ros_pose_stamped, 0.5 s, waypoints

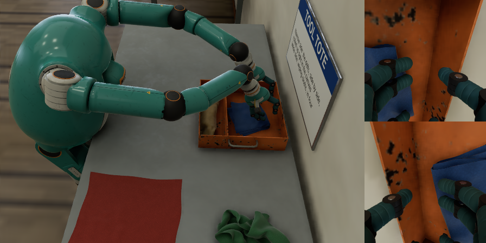R 740 -41 64, 52 8 -85, -85 3 -52, 30, tips 0 -24 145, 12 23 147, -12 23 146. L 739 57 66, 53 -7 -84, 85 5 53, 30, tips 0 24 146, 12 -23 147, -12 -23 147. Base. Camera 445 -1039 1022, -3 70 -71, 100 3 0
right_pose: {position: {x: 0.7399, y: -0.0413, z: 0.0639}, orientation: {x: -0.675, y: 0.684, z: -0.162, w: 0.224}}
right_gripper: {position: 0.0304}
right_thumb: {thumb_x: 0.0000, thumb_y: -0.0243, thumb_z: 0.1453}
right_index: {index_x: 0.0115, index_y: 0.0230, index_z: 0.1467}
right_middle: {middle_x: -0.0115, middle_y: 0.0233, middle_z: 0.1464}
left_pose: {position: {x: 0.7386, y: 0.0571, z: 0.0657}, orientation: {x: 0.668, y: 0.690, z: 0.165, w: 0.226}}
left_gripper: {position: 0.0302}
left_thumb: {thumb_x: 0.0000, thumb_y: 0.0244, thumb_z: 0.1456}
left_index: {index_x: 0.0115, index_y: -0.0230, index_z: 0.1467}
left_middle: {middle_x: -0.0115, middle_y: -0.0228, middle_z: 0.1466}
base: {forward: 0.0000, left: 0.0000, turn_left: 0.000}

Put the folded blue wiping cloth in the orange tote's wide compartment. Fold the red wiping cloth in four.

right_pose: {position: {x: 0.7299, y: -0.0417, z: 0.1239}, orientation: {x: -0.687, y: 0.692, z: -0.123, w: 0.183}}
right_gripper: {position: 0.0306}
right_thumb: {thumb_x: 0.0000, thumb_y: -0.0249, thumb_z: 0.1460}
right_index: {index_x: 0.0115, index_y: 0.0227, index_z: 0.1466}
right_middle: {middle_x: -0.0115, middle_y: 0.0235, middle_z: 0.1470}
left_pose: {position: {x: 0.7286, y: 0.0567, z: 0.1257}, orientation: {x: 0.681, y: 0.697, z: 0.124, w: 0.188}}
left_gripper: {position: 0.0304}
left_thumb: {thumb_x: 0.0000, thumb_y: 0.0243, thumb_z: 0.1460}
left_index: {index_x: 0.0115, index_y: -0.0244, index_z: 0.1461}
left_middle: {middle_x: -0.0115, middle_y: -0.0228, middle_z: 0.1470}
base: {forward: 0.0001, left: -0.0003, turn_left: 0.000}
